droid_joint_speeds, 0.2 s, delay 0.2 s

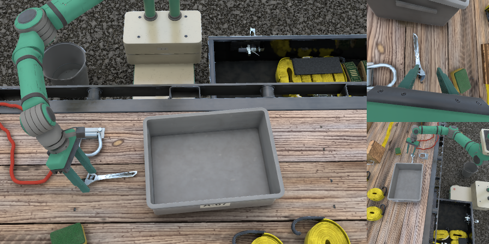R joints 60 81 -78 82 -89 78 -66, 758 -181 485, 29 32 -90, 96 -14 26, 60. Camera 1189 125 1675, -47 -1 -88, 1 100 -1

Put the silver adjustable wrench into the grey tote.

[-0.25, 0.08, -0.07, -0.33, 0.21, 0.40, -0.36, 0.64]
